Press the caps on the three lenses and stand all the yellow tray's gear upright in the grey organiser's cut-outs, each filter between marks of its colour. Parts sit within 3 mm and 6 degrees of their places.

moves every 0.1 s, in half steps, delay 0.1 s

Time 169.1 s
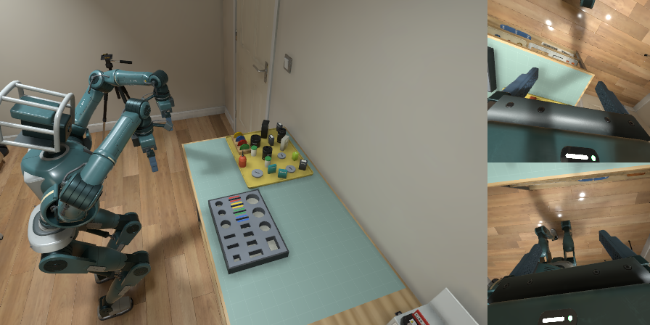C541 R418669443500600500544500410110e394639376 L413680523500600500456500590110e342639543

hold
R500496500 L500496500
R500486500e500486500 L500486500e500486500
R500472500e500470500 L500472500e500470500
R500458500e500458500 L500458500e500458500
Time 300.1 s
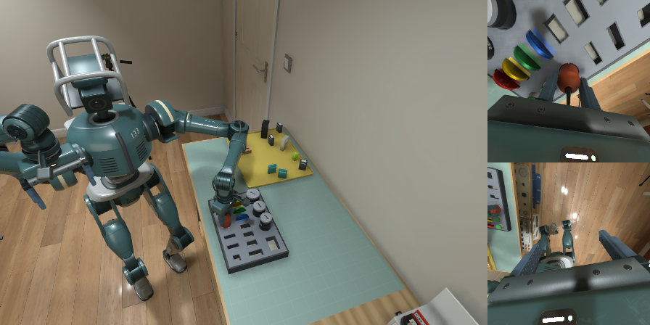C541 R391635370500600500427500432110e319605373 L487729423500600500444500417040e497673497

L500510500
L500512500
L500512500
L500512500
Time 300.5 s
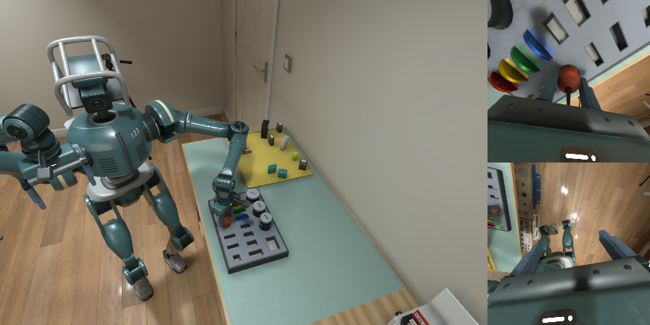C541 R391635370500600500427500432110e319605373 L487732423500600500444500417040e497674497

L500512500
L500512500
L500512500
L500512500
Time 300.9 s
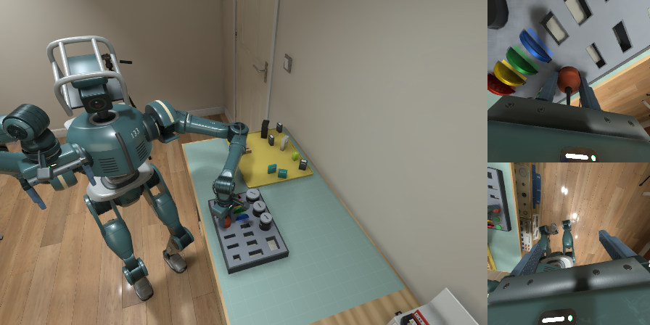C541 R391635370500600500427500432110e319605373 L487734423500600500444500417040e497675497

L500508500
hold
hold
L500500500500500500510
L500500500500500500509
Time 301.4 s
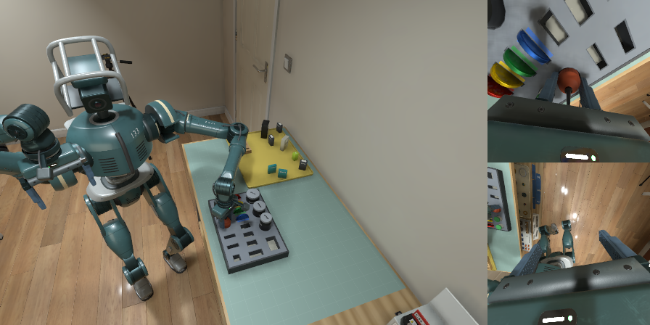C541 R391635370500600500427500432110e319605373 L487735423500600500444501417040e496675497

hold
hold
L500498500
L500484500e502486499
L500466500
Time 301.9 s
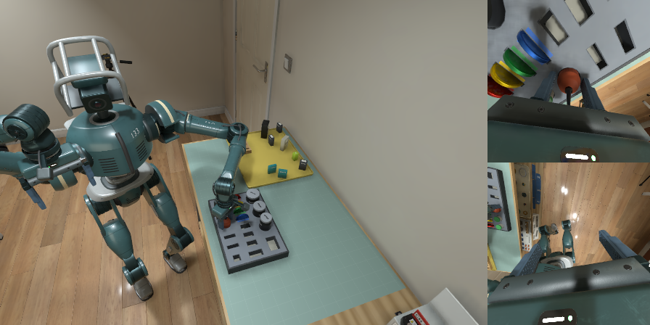C541 R391635370500600500427500432110e319605373 L487735423500600500444501417049e497674497

L500440500
L499422503
L502422511
L506438525500498500500
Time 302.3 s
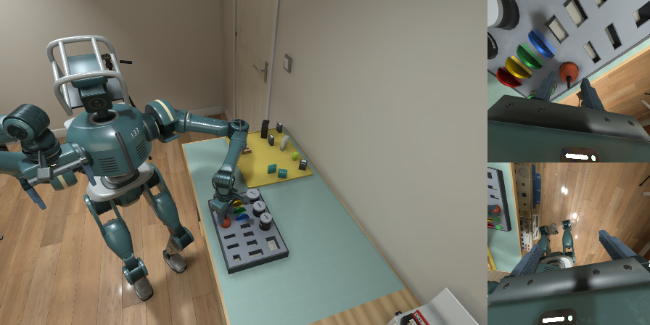C541 R391635370500600500427500432110e319605373 L487724423500600500444500417049e497670497

L515454554499496498500
L524464582499496498500
L528474601498494497500
L530480607498494497523
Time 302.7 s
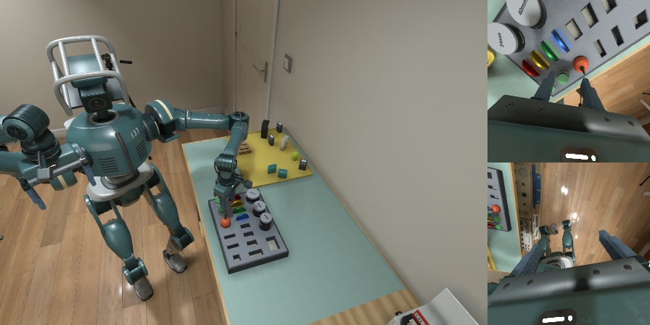C541 R391635370500600500427500432110e319605373 L490713436502600499447500415049e497665514

L530486607498494497500
L530490607501494497500
L533492607500494496500
L533494607498494497500
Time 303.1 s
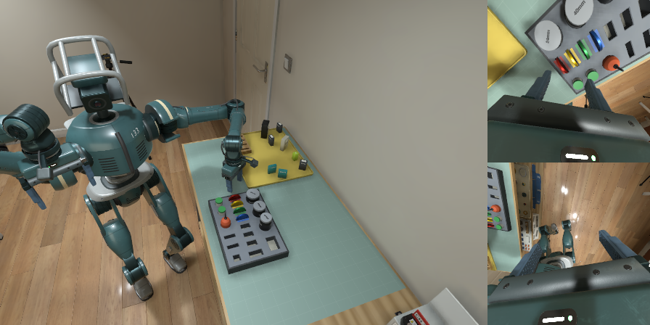C541 R391635370500600500427500432110e319605373 L497710458505600498451500413072e489663537

L531494608498494497500
L530496607500494496500
L530496607500494496500
L531498606498494497500e429494571
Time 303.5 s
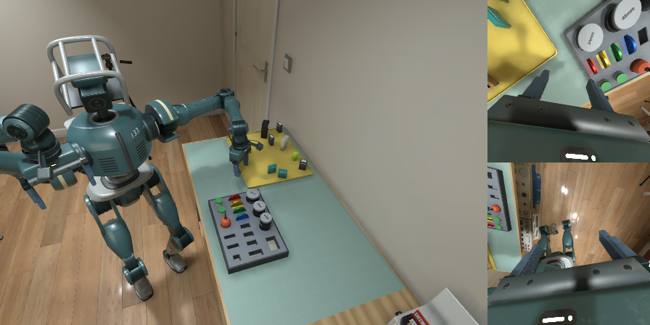C541 R391635370500600500427500432110e319605373 L503709481508600497454500411072e476660556

L531498608498492497500
L531500606498492497500
L531500608500494496500
L531502608500494496500
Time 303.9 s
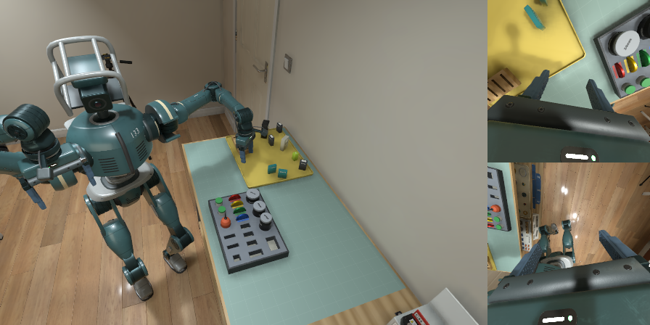C541 R391635370500600500427500432110e319605373 L510708503510599495459500409072e460659568

L531502608500494496500e439500531
L533502607500494496500e448502523
L531502606500494496500e455502519
L531504608500492496500e462504515
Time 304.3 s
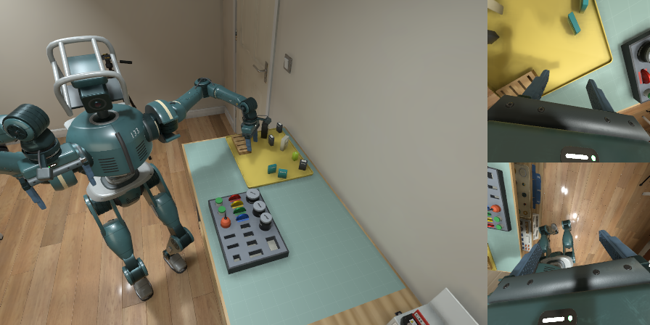C541 R391636370500600500427500432110e319606373 L517709526513599495462500407072e449659574

L531504608498492494500
L530506607500494496500
L533506607500494496500
L531508606500494496500e492506503
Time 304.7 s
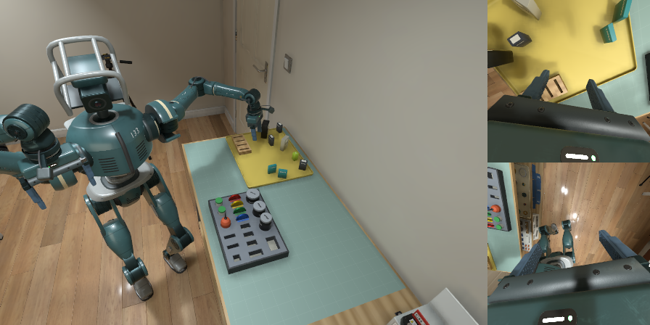C541 R391635370500600500427500432110e319605373 L523710548516598494467500406072e443659576

L531508608500494496500e498514501
L531508608500494496500
L531512606500494496500
L530514604500492496500
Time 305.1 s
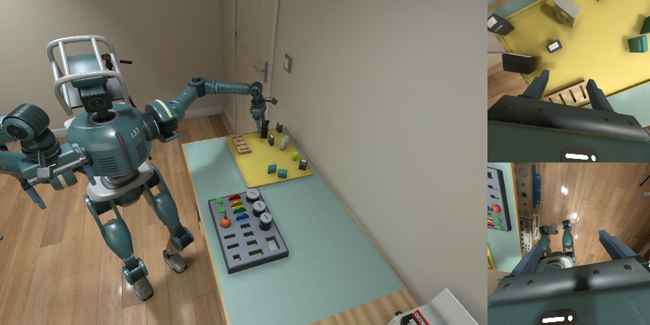C541 R391635370500600500427500432110e319605373 L529711571519598494471500404072e445661575

L531516597501494494500
L527520584501494494500
L519520559
L510516531501498497500
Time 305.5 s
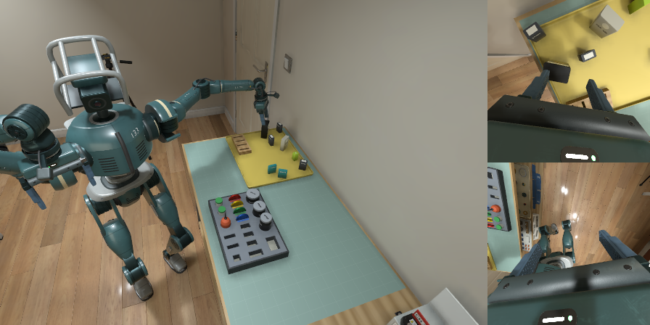C541 R391635370500600500427500432110e319605373 L535715590522597495475500403072e451662573

L504510514
L502504503e499510498
hold
hold
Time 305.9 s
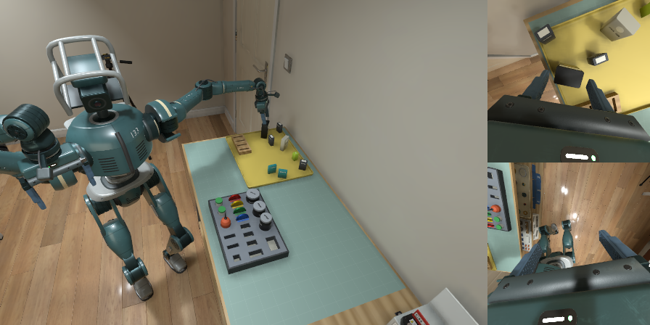C541 R391636370500600500427500432110e319605373 L536717593523597495476501403072e452663572

L502512499
L502528496500502500500
L502540496
L502542499
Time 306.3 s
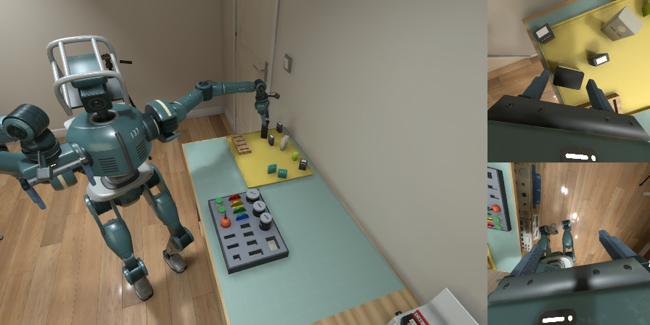C541 R391635370500600500427500432110e319605373 L536720592523597495475501403072e452664572

L501530502
L500518500
hold
hold
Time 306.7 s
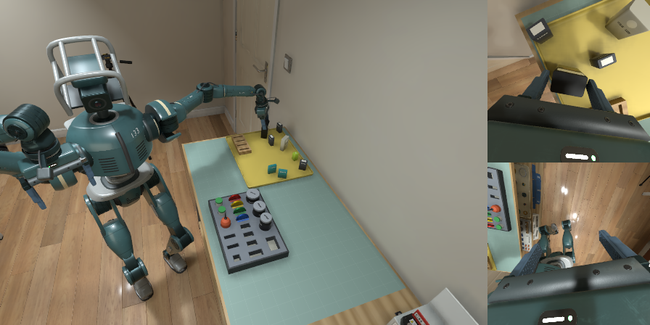C541 R391635370500600500427500432110e319605373 L536727592523597495475501403072e453665572

L500500500
L500500500500500500478
hold
hold
hold
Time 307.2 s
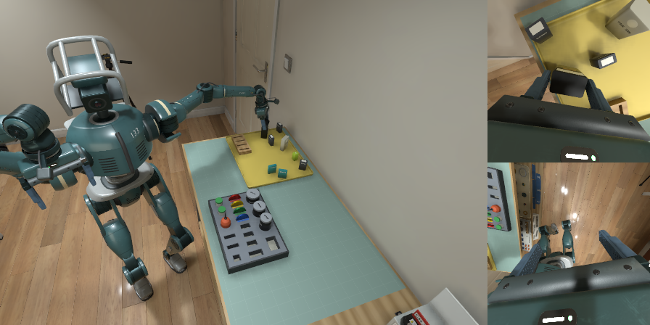C541 R391635370500600500427500432110e319605373 L536727592523597495475501403059e453665572

hold
hold
hold
L500500500500500500490
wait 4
L500484500
L500464500
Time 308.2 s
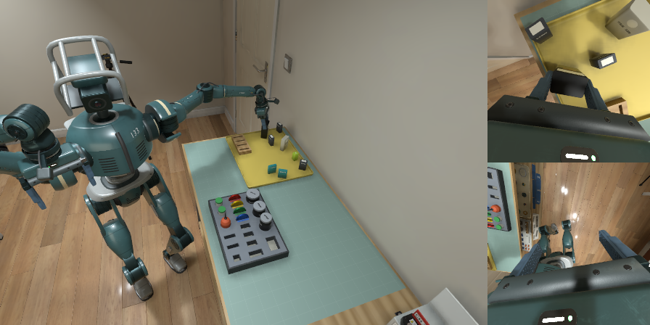C541 R391635370500600500427500432110e319605373 L536727592523597495475501403058e453665572

L501440497
L500426488
L500426460500496500500e487484506
L500436429500494500500
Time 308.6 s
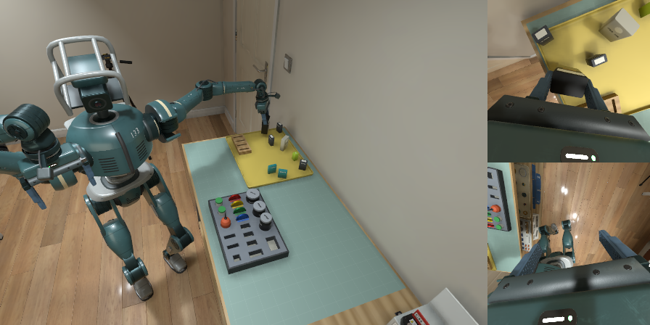C541 R391635370500600500427500432110e319605373 L536714591523597495475501403058e451661573

L501448405498492501500
L500462396498492501500
L500470391500490500500
L499476390500490500500e510496496
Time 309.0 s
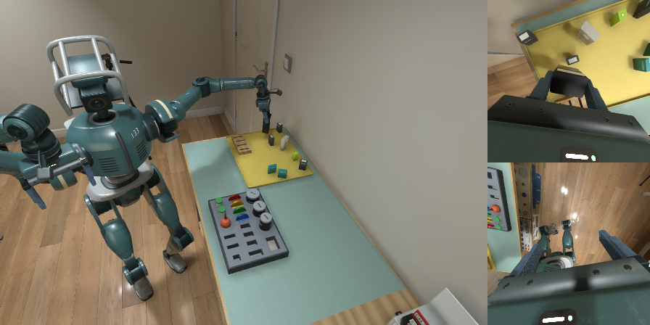C541 R391635370500600500427500432110e319605373 L536704571523597496481501402058e449658574

L500480388498492501500e519504493
L500484388497492499500
L500484388499490498500
L498486388500490500500
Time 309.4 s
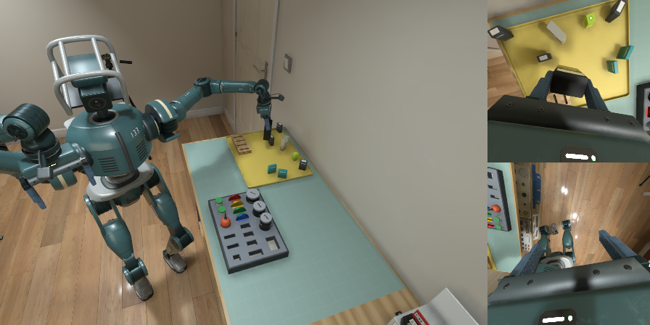C541 R391635370500600500427500432110e319605373 L536700548524597498488501401058e454658572

L499488387500490500500
L500490388498490501500
L500490388498490501500
L499490387500490500500
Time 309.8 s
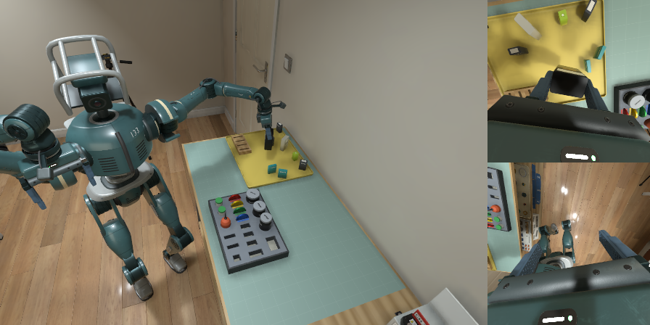C541 R391635370500600500427500432110e319605373 L536698524524597499495500400058e464658566

L500492388500490500500
L500494388500490500500
L500496388500492500500
L498496385500492500500
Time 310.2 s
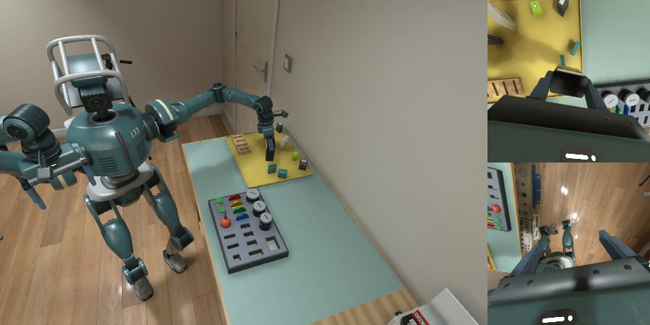C541 R391635370500600500427500432110e319605373 L536697501524597501502501400058e477659554

L499496387500490500500
L500496388499490498500
L500496388497490499500
L499498387500490500500
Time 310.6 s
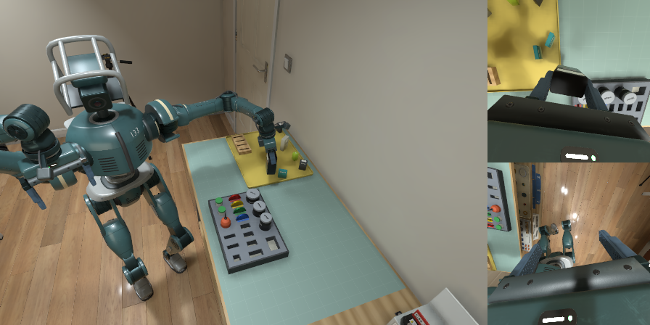C541 R391635370500600500427500432110e319605373 L536696477524597503509501400058e489662537

L498498388500490500500e542502402
L498500388499492498500e534496400
L500500388499492498500e527494397
L499502387500490500500
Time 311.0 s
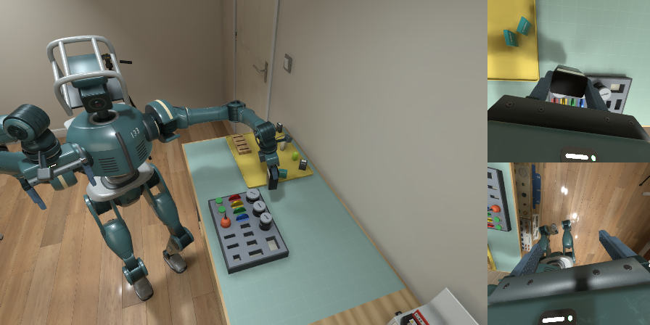C541 R391635370500600500427500432110e319605373 L536696454524597504516500401058e497662515

L499502387500490500500
L498504388499490498500
L498506388499492498500
L500508388499492498500
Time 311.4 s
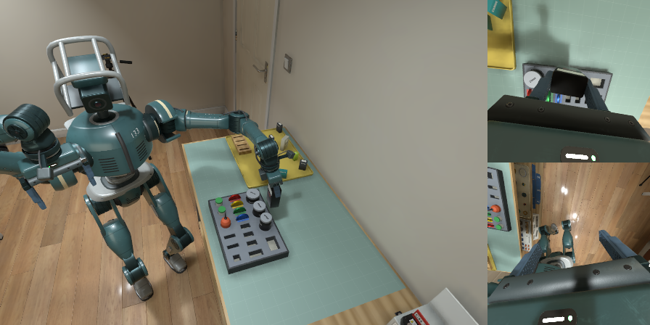C541 R391635370500600500427500432110e319605373 L535697430524597506523500403058e497662492

L500510388499490498500
L499514394499490498500
L500522415499494498500
L500532441500496500500
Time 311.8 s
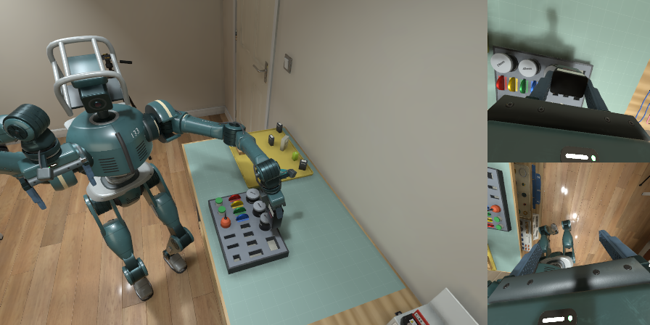C541 R391635370500600500427500432110e319605373 L535700408523597508530500405058e490660468

L502552470
L502566489
L503560501
L502540503
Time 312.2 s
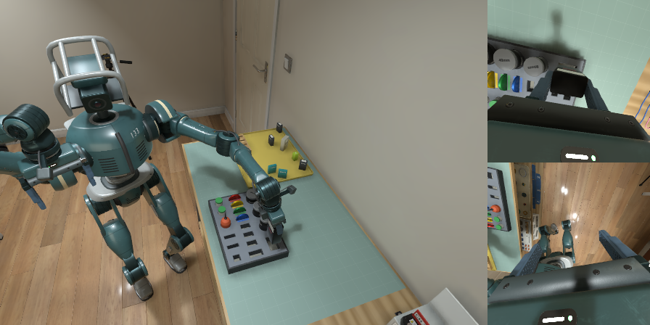C541 R391635370500600500427500432110e319605373 L535711402523597508531501405058e488665463

L499518503
hold
hold
hold
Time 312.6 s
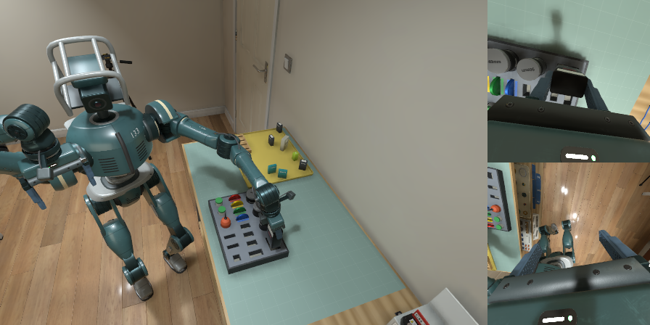C541 R391635370500600500427500432110e319605373 L535715402523597508531500405058e488666464

L499504498499498498500
L499510498
L499516498
L500516500
L498520501
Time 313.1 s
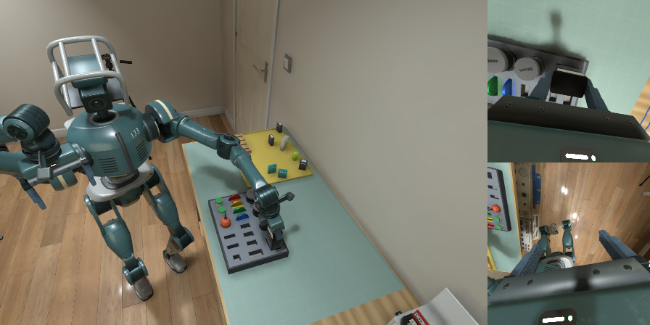C541 R391635370500600500427500432110e319605373 L535718402524597508532500405058e488668464

L498524501
L500528500
L500526500
L500520500
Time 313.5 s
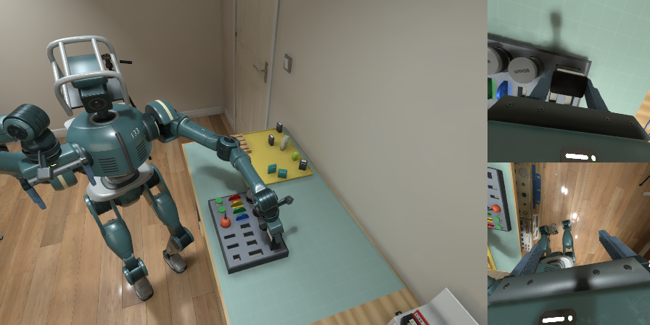C541 R391635370500600500427500432110e319605373 L535723402524597508532500405058e488671464

L500512500
L499506498
hold
hold
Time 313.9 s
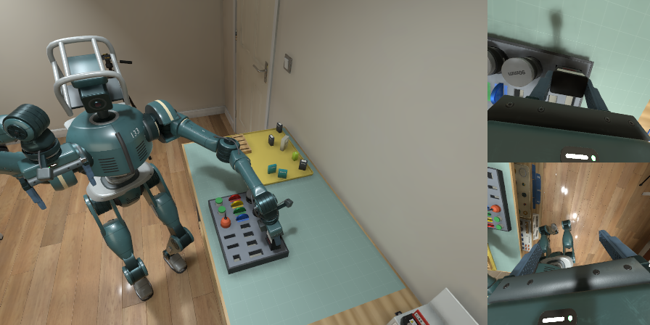C541 R391635370500600500427500432110e319605373 L535725402524597508532500405058e487671464

L500502500500500500510
L500502500500500500508
hold
hold
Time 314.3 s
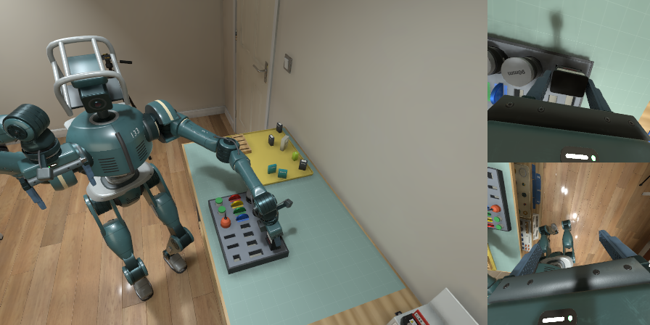C541 R391635370500600500427500432110e319605373 L535726402524597508531500405066e487671464

L500490500
L500476500
L500460504
L504450510500502500500
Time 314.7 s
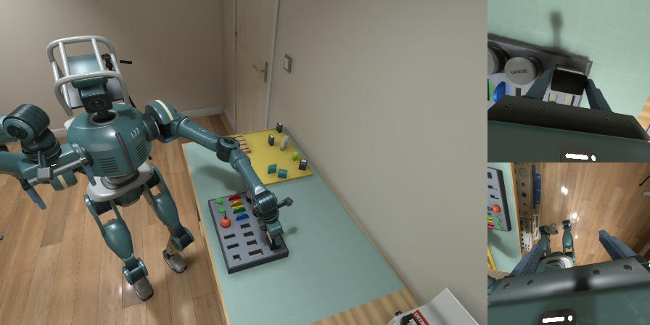C541 R391635370500600500427500432110e319605373 L535721402524597508532500405066e488670465

L513454532502506499500
L525466562501510497500
L535482589501512497500
L540490600502514496500
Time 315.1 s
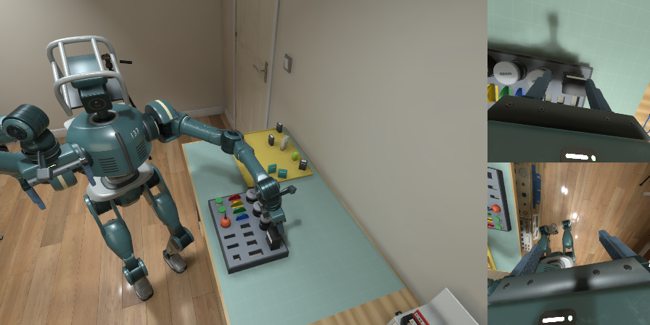C541 R391635370500600500427500432110e319605373 L540714414526596507526500403066e494667478

L541496602502516496468
L542498604501516494500
L542500604501516494500
L542502604502516496500
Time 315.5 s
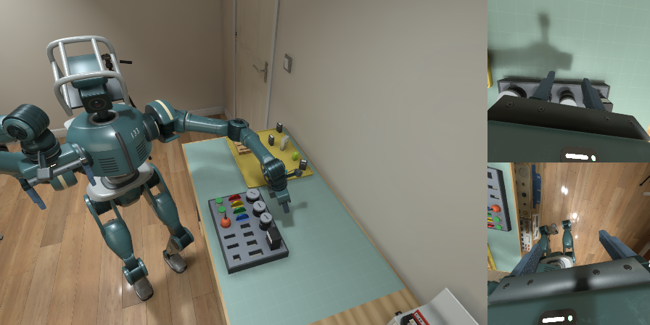C541 R391635370500600500427500432110e319605373 L549713435531595505514500401043e497668499

L542504604501516497500
L542506604500516496500
L541506602501516494500
L542508604501516494500
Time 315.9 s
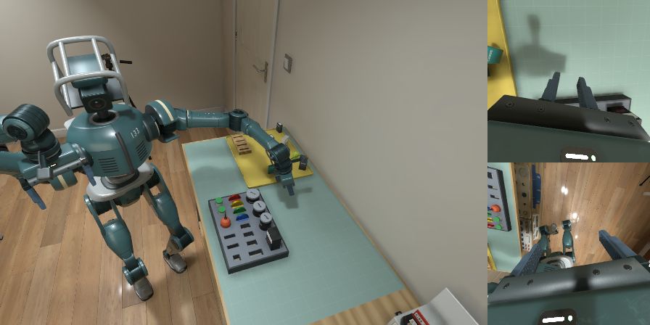C541 R391635370500600500427500432110e319605373 L557714457534594501502501400034e496668517

L542508604500516496500
L542510604500516496500
L541510602500516496500
L541512602500514493500
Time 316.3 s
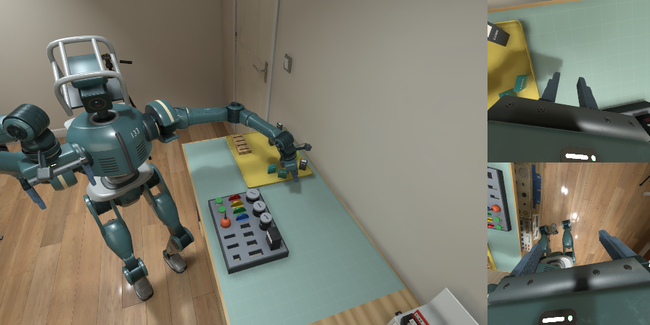C541 R391635370500600500427500432110e319605373 L566716478537593497491501400034e492667531

L543512601498514494500
L542514604500516496500
L541516602500516496500
L540518600498516494500
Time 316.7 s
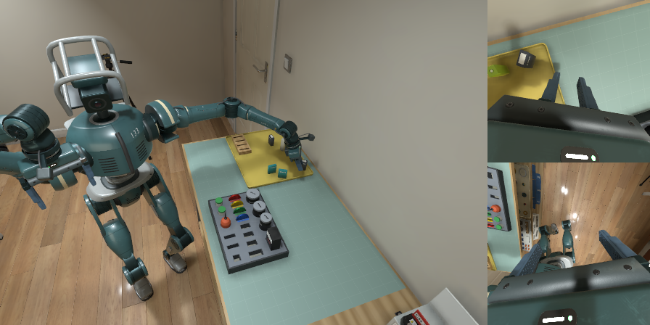C541 R391635370500600500427500432110e319605373 L575719499540591492480501402034e488666540

L538522594498516494500
L535526589500514496500
L527526568501510497500
L517524541501506497500
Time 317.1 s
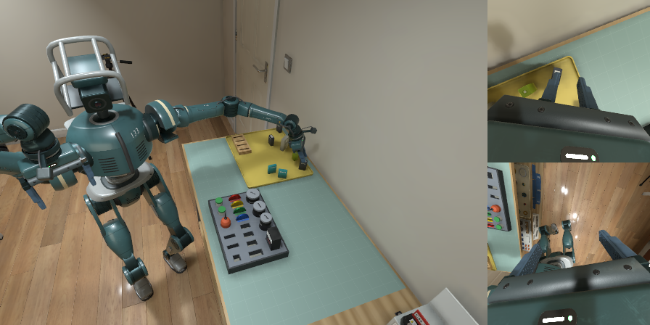C541 R391635370500600500427500432110e319605373 L582724517541590488471501404034e487667541

L507516519501504497500
L503508508
hold
hold
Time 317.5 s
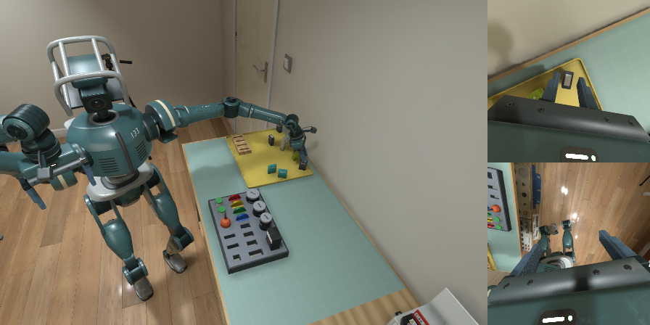C541 R391635370500600500427500432110e319605373 L583726520542590487469501405034e487668541

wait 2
L501512497
L501526497
L502536499501498502500
L500538500
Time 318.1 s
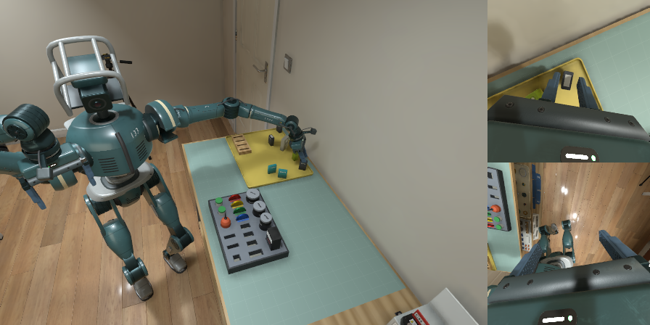C541 R391635370500600500427500432110e319605373 L583729520542590487469501405034e487669540

L499530498
L498518501
L501506502
hold
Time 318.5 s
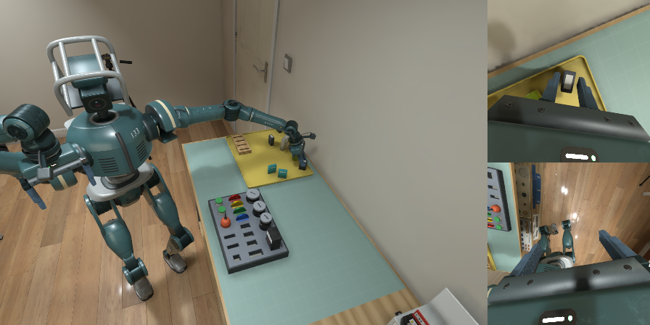C541 R391635370500600500427500432110e319605373 L583735520542590488470501405034e488671538

hold
L499500498500500500480
hold
hold
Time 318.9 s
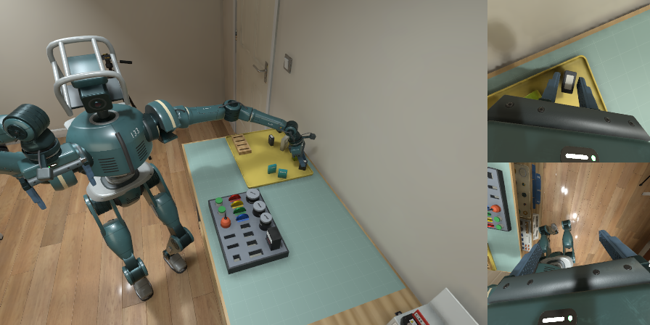C541 R391635370500600500427500432110e319605373 L583735519542590488470501405029e488671538

hold
hold
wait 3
L499486498
L496468490
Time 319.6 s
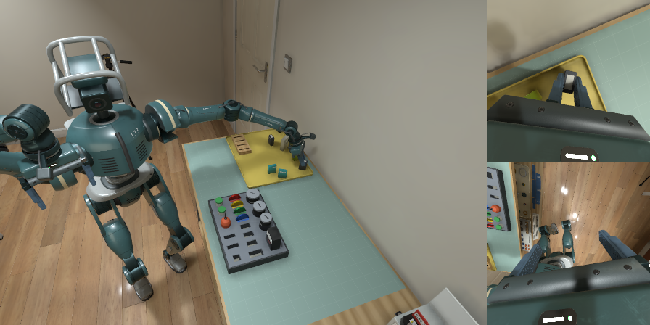C541 R391635370500600500427500432110e319605373 L583735519542590488470501405019e488671539

L483448466499496498500
L467438440500492500500
L455440422500488500500
L451446415498486501500
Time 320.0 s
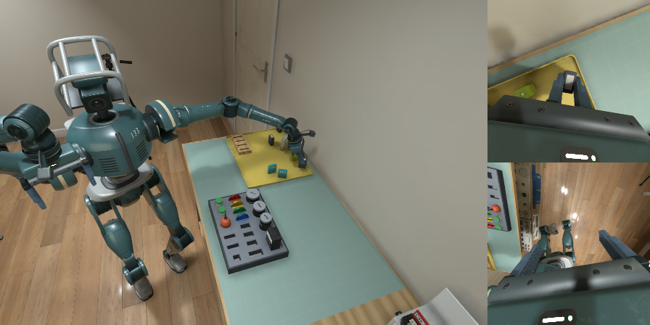C541 R391635370500600500427500432110e319605373 L578724511543590490473502404019e485666544

L450456413498486501500
L449458409500486500500
L447462406500486500500e513496483
L447464406498486501500e517496475
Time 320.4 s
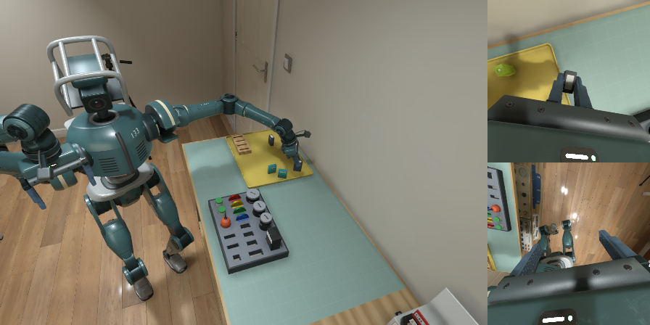C541 R391635370500600500427500432110e319605373 L568715493544590494483501401019e486665542

L448468407498486501500e521498466
L447472406500486500500
L446474404500486500500
L446474404500486500500
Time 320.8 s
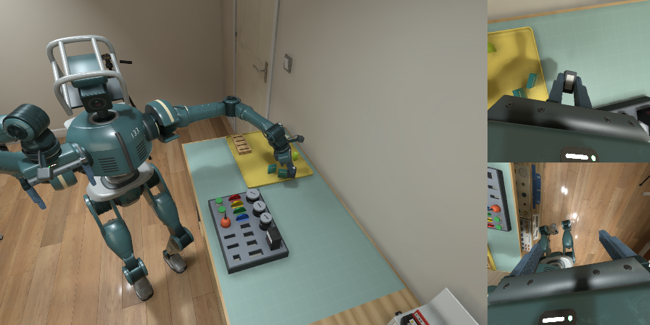C541 R391635370500600500427500432110e319605373 L557708473544590498494501400019e491665534

L444478405501486502500
L444482405501486502500
L446484404500486500500
L445486402500484500500
